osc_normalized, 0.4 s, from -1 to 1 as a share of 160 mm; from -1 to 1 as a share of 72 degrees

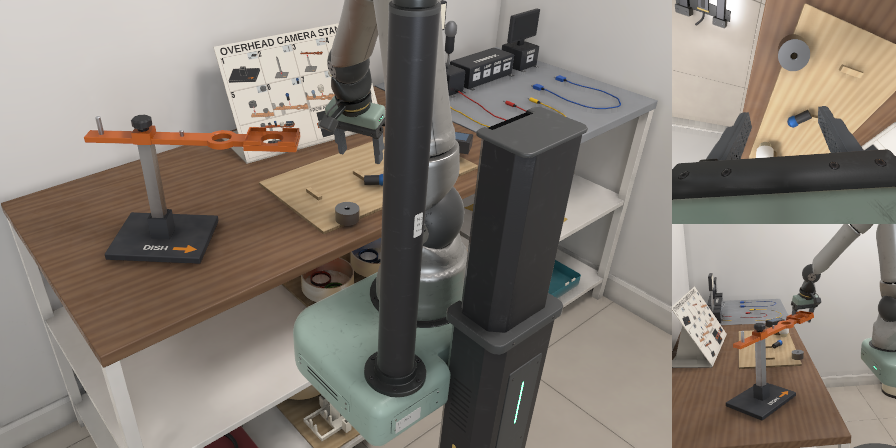R 386 -155 176, 13 -24 -96, 91 40 3, 74. Base. Camera -552 616 809, 66 -50 -56, -61 -79 -1

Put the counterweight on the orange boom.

[0.097, 0.103, -0.510, -0.028, 0.011, 0.073, -0.34, 0.000, 0.000, 0.000]
